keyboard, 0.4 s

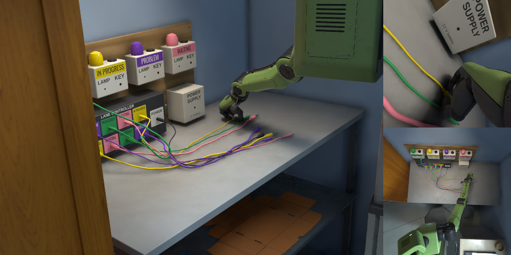R 132 636 1713, 31 89 34, -74 0 68, 6, tips 17 32 106, 18 63 108, 7 43 75, -10 40 66. Base. Camera 1455, -2 36 93, 100 6 0

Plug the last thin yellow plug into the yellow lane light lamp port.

> f1 x5 index 1 -3 1
